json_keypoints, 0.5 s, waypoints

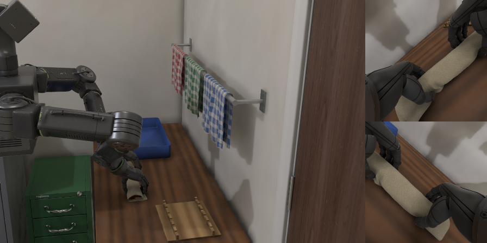R 438 -15 15, 4 12 -99, 100 5 5, 43, tips 13 12 105, 17 67 105, 3 67 105, -11 67 102, -23 68 92. L 443 116 13, 3 -12 -99, -98 19 -5, 29, tips 13 -21 104, 18 -62 105, 3 -62 105, -11 -60 102, -23 -61 91. Base. Camera 205 -1436 781, 26 91 -33, 96 -27 2
{"right": {"points": [432.9, -29.6, 133.6, 406.4, -16.9, 13.1, 469.0, -13.6, 16.1], "thumb": [12.6, 11.6, 104.7], "index": [17.2, 66.7, 105.3], "middle": [3.5, 67.3, 105.1], "ring": [-10.9, 67.0, 102.3], "little": [-22.7, 68.2, 91.6]}, "left": {"points": [439.5, 130.4, 132.6, 418.7, 120.5, 12.3, 466.7, 111.4, 14.7], "thumb": [13.2, -20.9, 103.7], "index": [17.9, -62.4, 105.4], "middle": [3.2, -62.4, 104.8], "ring": [-10.6, -59.9, 102.2], "little": [-22.7, -61.4, 91.4]}, "base": [0.0, 0.0, 0.000]}

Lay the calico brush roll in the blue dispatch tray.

{"right": {"points": [434.7, -28.8, 133.4, 417.6, -15.7, 13.6, 458.1, -13.6, 15.0], "thumb": [13.8, 27.2, 102.1], "index": [17.2, 57.3, 104.2], "middle": [3.5, 61.3, 104.8], "ring": [-10.9, 59.0, 102.4], "little": [-22.7, 60.3, 91.6]}, "left": {"points": [440.5, 130.8, 132.8, 421.4, 120.6, 12.6, 466.2, 112.1, 14.8], "thumb": [13.2, -24.1, 103.1], "index": [17.9, -59.8, 104.8], "middle": [3.2, -60.7, 104.0], "ring": [-10.6, -57.3, 102.2], "little": [-22.6, -58.8, 91.4]}}
